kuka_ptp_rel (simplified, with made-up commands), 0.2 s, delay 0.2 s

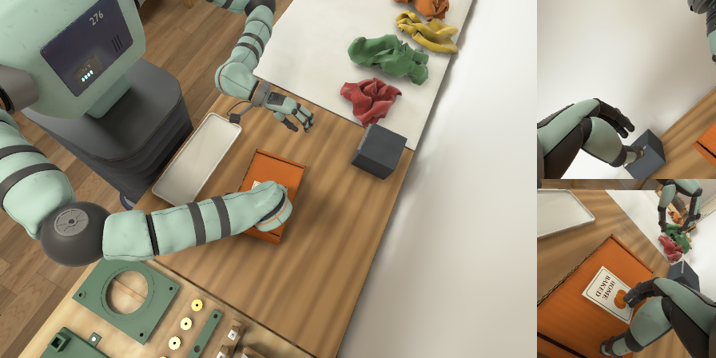R joints 87 35 -86 67 130 -67 -27, 546 -54 92, -1 -22 -97, 4 97 -22, 61, tips 13 2 105, 18 76 105, 4 76 105. L joints 47 48 -59 125 16 -105 117, 518 151 161, 64 7 -76, -76 -10 -65, 22, tips 13 -22 105, 18 -56 105, 3 -57 105. Torso joints 292. Base. Camera 608 -256 780, -14 36 -92, 87 48 6

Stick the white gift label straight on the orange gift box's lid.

R: PTP_REL {A1 0.45, A2 2.91, A3 -0.60, A4 6.35, A5 -1.93, A6 1.79, A7 3.18}
R: GRIP(63.4)
R: SET_middle({middle_x 0.0, middle_y -5.0, middle_z -0.9})
L: PTP_REL {A1 -0.06, A2 -0.03, A3 0.01, A4 0.13, A5 -0.01, A6 -0.17, A7 0.01}
L: GRIP(22.7)
